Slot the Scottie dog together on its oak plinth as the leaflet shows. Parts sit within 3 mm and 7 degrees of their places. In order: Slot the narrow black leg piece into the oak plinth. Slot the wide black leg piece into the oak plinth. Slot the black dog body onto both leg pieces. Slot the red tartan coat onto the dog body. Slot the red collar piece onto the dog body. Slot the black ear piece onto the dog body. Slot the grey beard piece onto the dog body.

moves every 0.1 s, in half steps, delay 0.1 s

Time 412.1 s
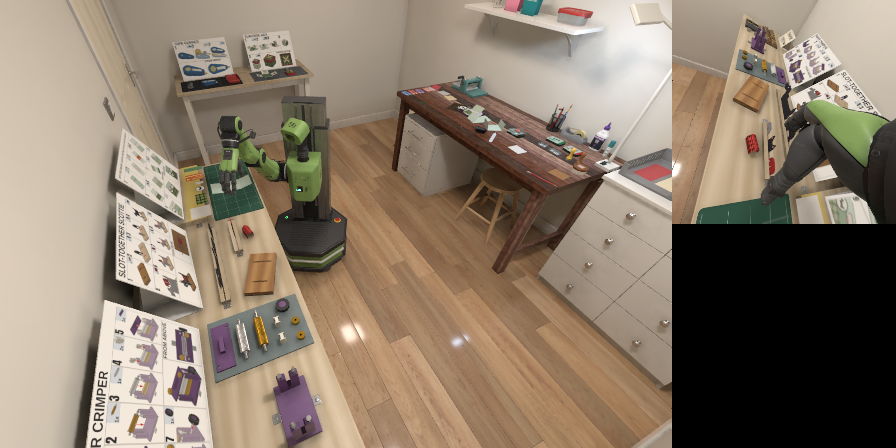C544 R402684505500600500492500400096t515488623i521606624m504606625r487607622e405694570

hold
R500498500
R500494500e500494500
R500486500e501488497
R500480500e500482496
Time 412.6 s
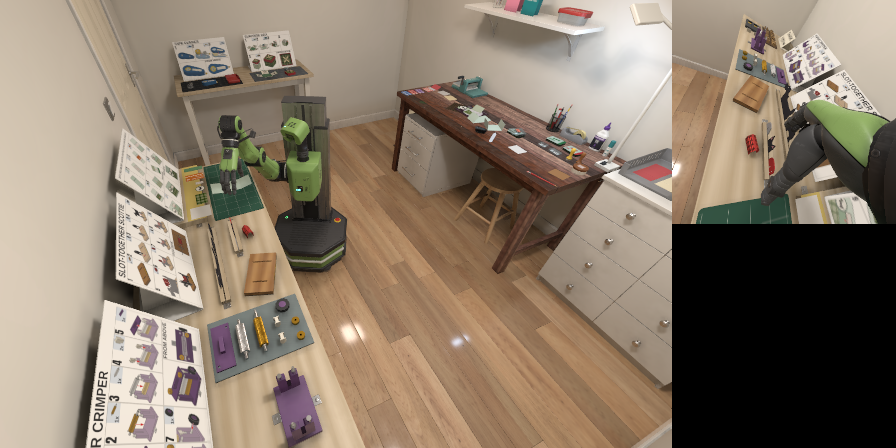C544 R402683505500600500492500400096t515488623i521606624m504606625r487607622e405694571

R500472500e499474498
R500466500e499466498
R500460500e500460500
R500454500e501446513
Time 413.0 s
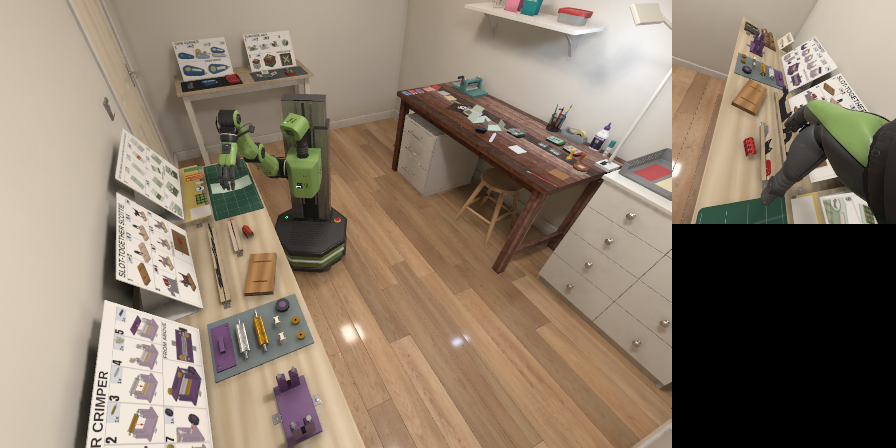C544 R402677505500600500492500400096t515488623i521606624m504606625r487607622e405688571

R500448500e503428531
R501444502e503426534
R500446500e502438518
R501450497e502450506
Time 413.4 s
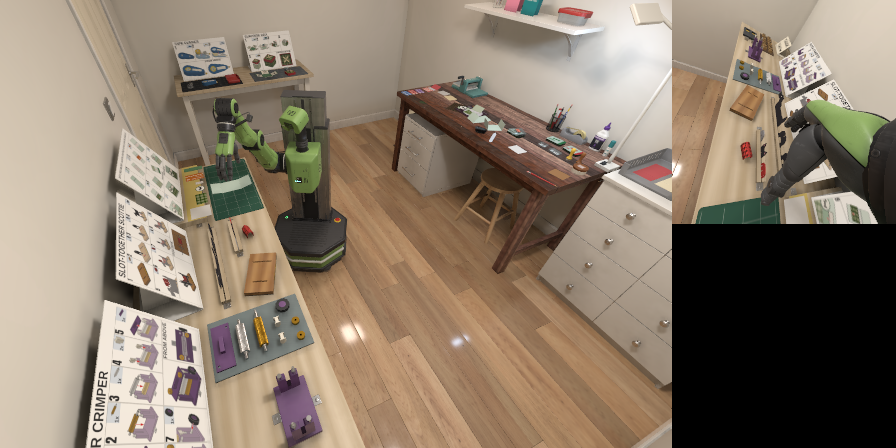C544 R402666505500600500492500400096t515488623i521606624m504606625r487607622e405675575

R501454497e500458496
R502452499e501456497
R501454497e499456498
R500450500e500450504
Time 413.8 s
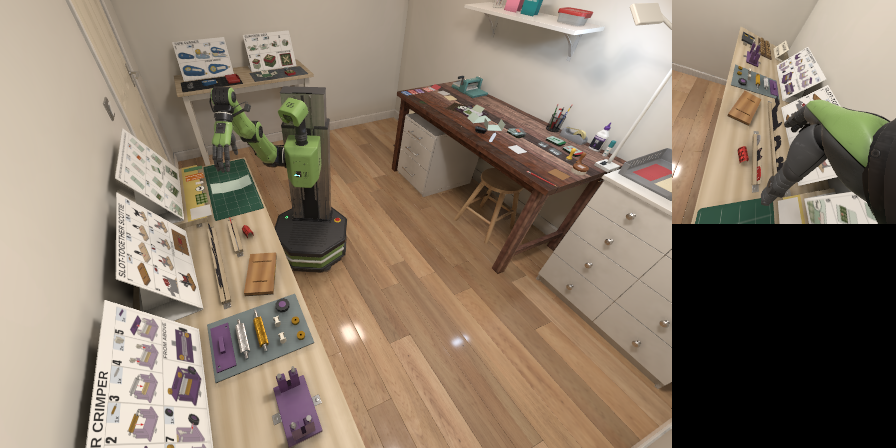C544 R402656505500600499492500400096t515488623i521606624m504606625r487607622e405664576

R500450500e500452504
R500450500e499452503
R499452498e500454500
R499452498e501454502
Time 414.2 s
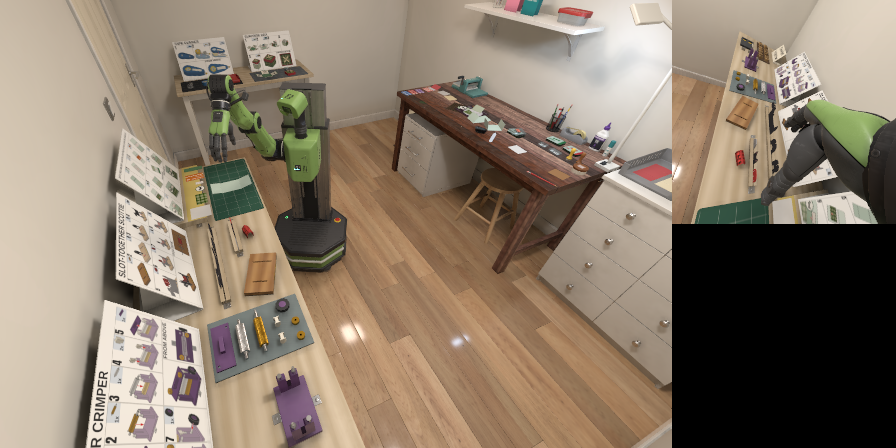C544 R402646505500600499492499400096t515488623i521606624m504606625r487607622e405654576

R499454498e500458496
R502452499e501456497
R502452499e501454502
R502450499e500450504
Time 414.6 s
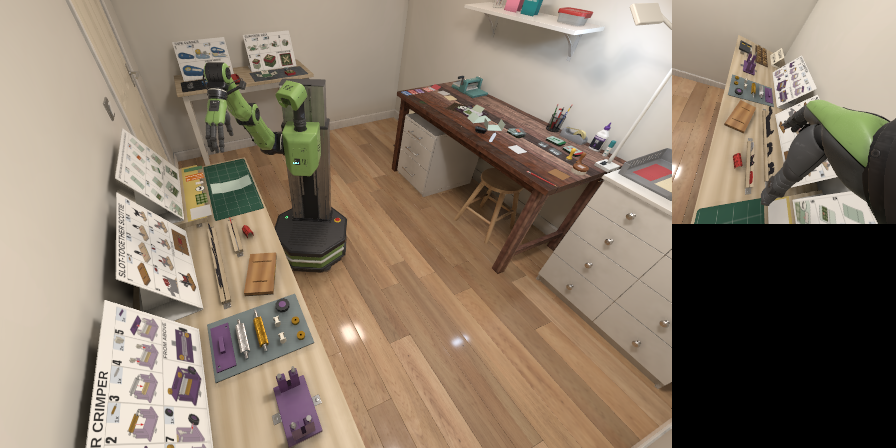C544 R402636505500600499492499400096t515488623i521606624m504606625r487607622e405644576

R500448500e500452504
R500452500e501456497
R499454498e501458497
R501454497e500456500
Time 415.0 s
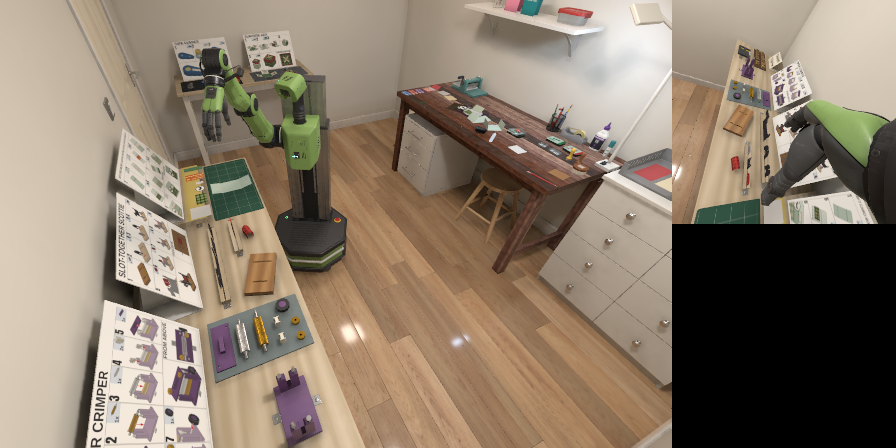C544 R402626505500600499492499400096t515488623i521606624m504606625r487607622e405634576

R500450500e501454502
R500450500e500454500
R500450500e500452504
R499452498e499452503
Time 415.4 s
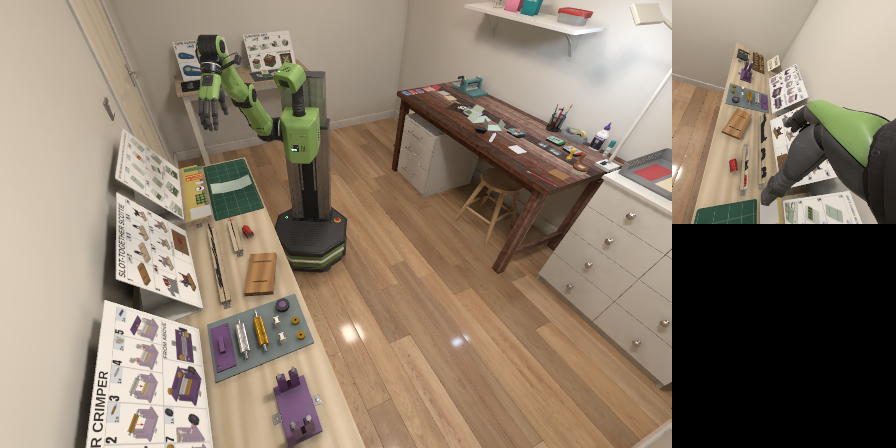C544 R402616505500600499492499400096t515488623i521606624m504606625r487607622e405624576

R500452500e501456497
R502454499e501458497
R501452497e500454500
R500450500e500450504
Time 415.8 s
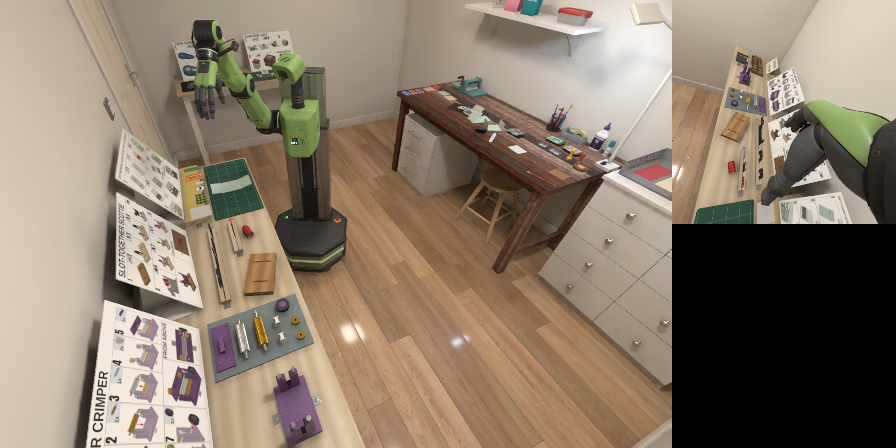C544 R402606505500600500492500400096t515488623i521606624m504606625r487607622e405615575

R500448500e500450504
R500452500e500454500
R502454499e501456497
R501454497e501458497
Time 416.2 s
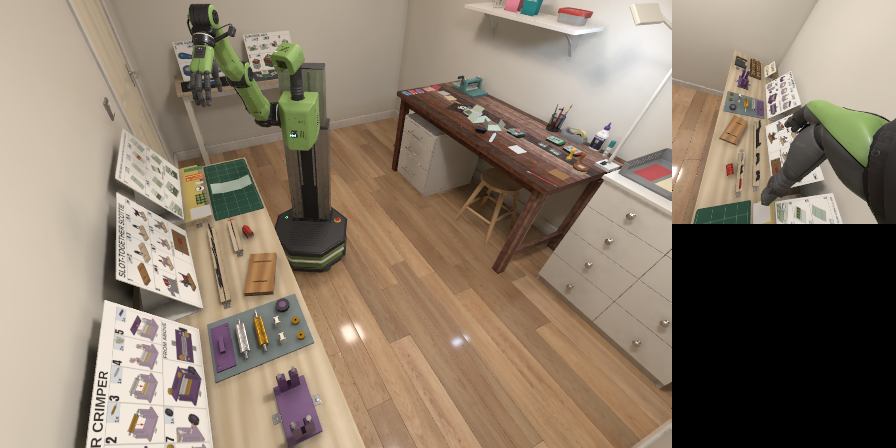C544 R402596505500600499492499400096t515488623i521606624m504606625r487607622e405604576

R500456500e499464491
R500460500e498476478
R500468500e496492464
R499476498e498492475
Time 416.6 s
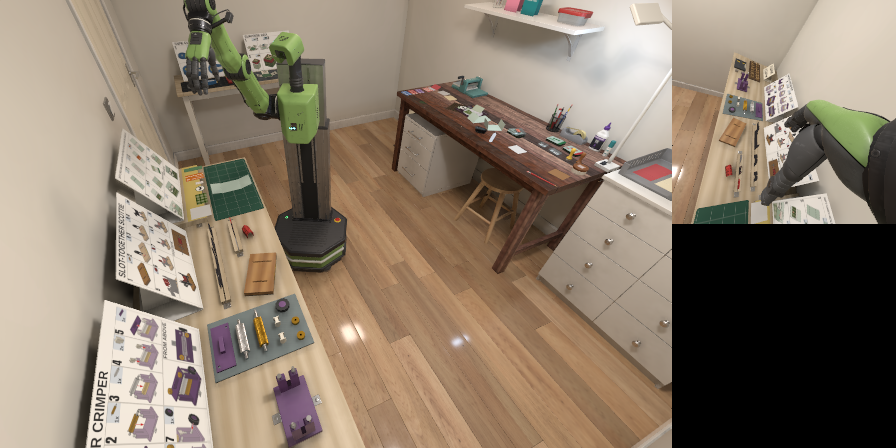C544 R402587505500600499492500400096t515488623i521606624m504606625r487607622e405597573

R499482498e500486493
R501488502e499486503
hold
hold
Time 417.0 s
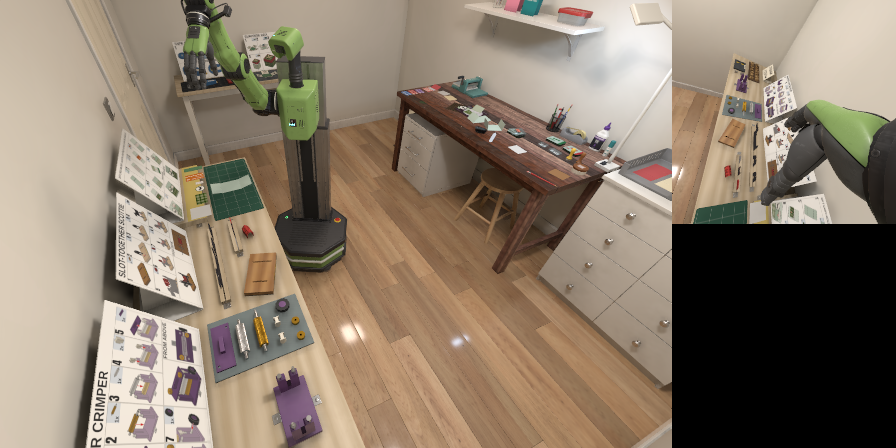C544 R402584505500600500492500400096t515488623i521606624m504606625r487607622e405595570

hold
hold
hold
B500500501
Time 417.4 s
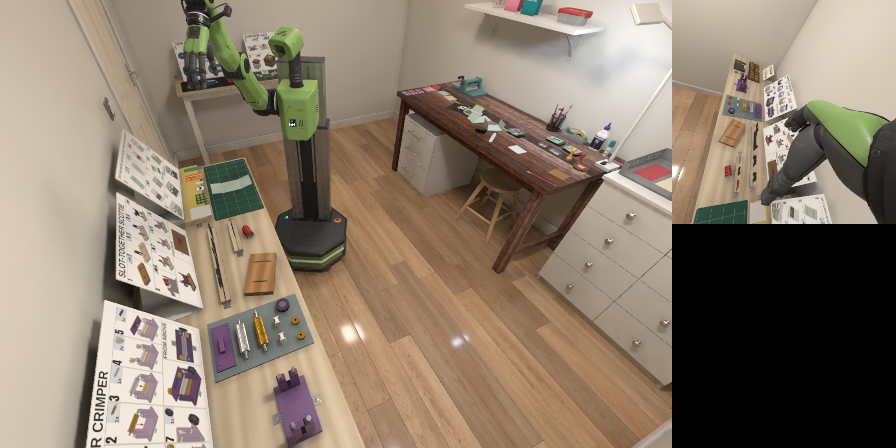C544 R402584505500600500492500400096t515488623i521606624m504606625r487607622e405595570

B500500507
B500500519
B500500534
B500500546
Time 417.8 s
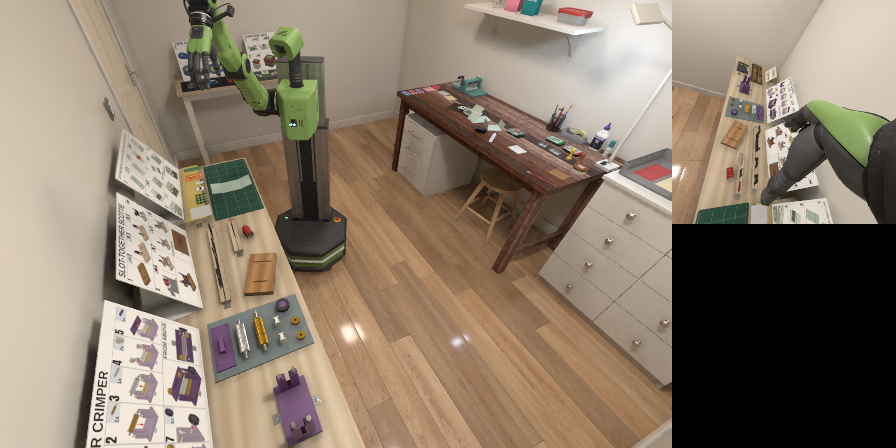C544 R404584504500600500494500400096t515488623i521606624m504606625r487607622e406595569

R506500499 B500500556
B500500565
B500500572
B500500577
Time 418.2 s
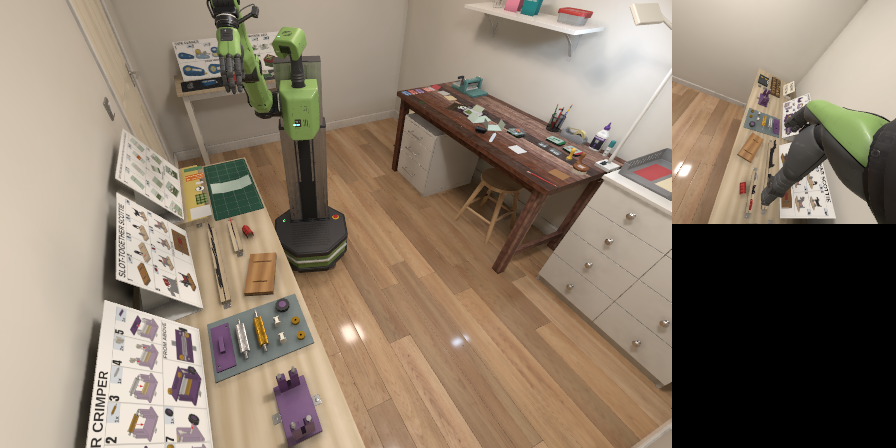C544 R431584497500600500513500401096t515488623i521606624m504606625r487607622e419595563

R502500499 B500500580
B500500578
R502498502 B500500575
B500500571
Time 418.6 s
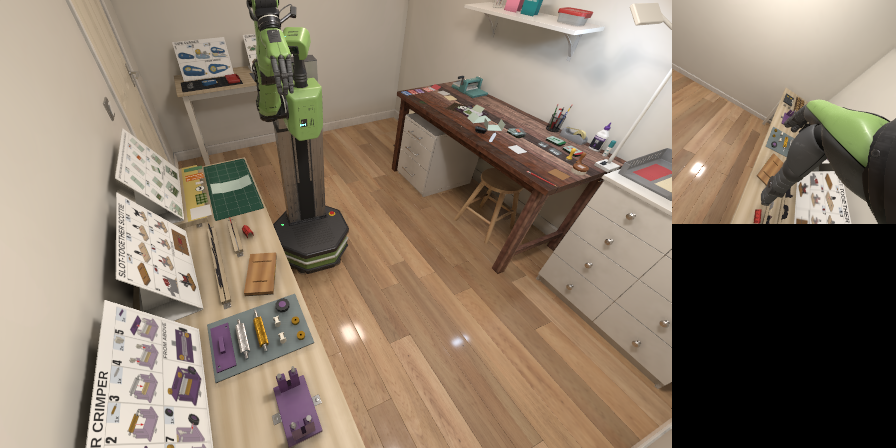C544 R466584495500600500535500406096t515488623i521606624m504606625r487607622e438594557

B500500565
B500500555
R498500500 B500500544
R496500500 B500500531
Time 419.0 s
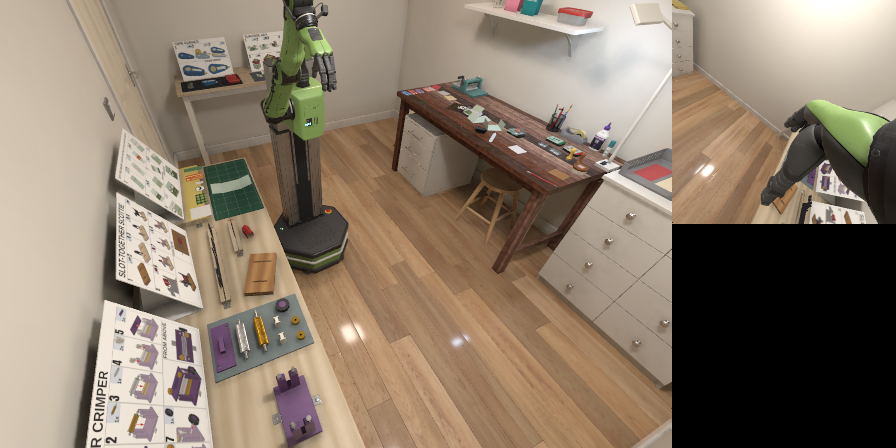C544 R493584500500600500551500414096t515488623i521606624m504606625r487607622e455594556

B500500518
R494498498
B504500501
B509500499
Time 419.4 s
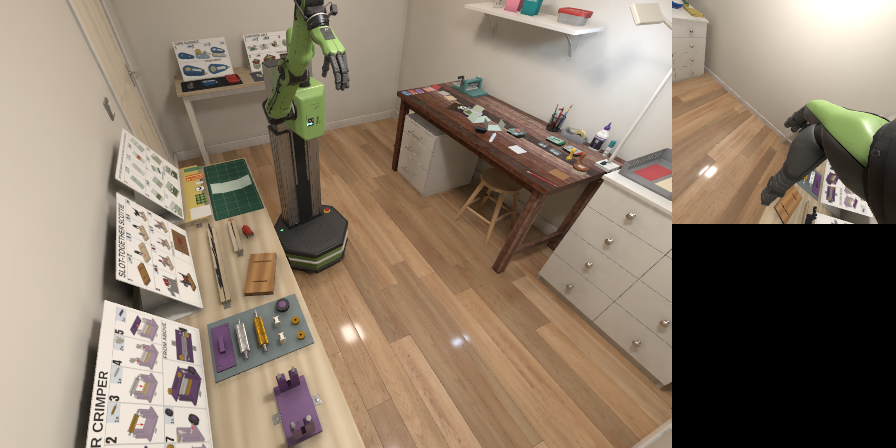C544 R499584501500600500555500416096t515488623i521606624m504606625r487607622e461594556

R502502498 B515500499
B520500500
B525500500
B530500501
